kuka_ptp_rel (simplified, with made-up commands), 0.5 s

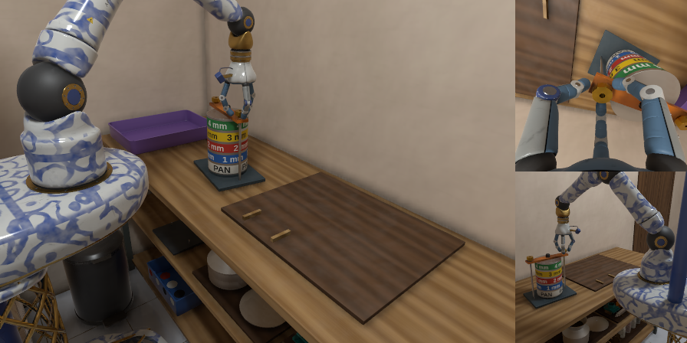R joints -20 36 -25 90 17 58 -76, 568 26 248, 1 0 -100, 39 92 0, 38, tips 0 -27 147, 24 14 147, -23 13 146. Torso joints 575. Base. Camera -156 -725 553, 66 61 -43, 69 -72 3

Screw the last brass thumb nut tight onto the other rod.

PTP_REL {A1 9.40, A2 -1.51, A3 13.32, A4 -0.12, A5 -8.94, A6 -0.97, A7 -52.63}
GRIP(28.5)
SET_thumb({thumb_x 0.0, thumb_y 4.6, thumb_z 0.4})
SET_index({index_x -4.9, index_y -3.0, index_z 0.0})
SET_middle({middle_x 3.8, middle_y -2.1, middle_z 0.4})
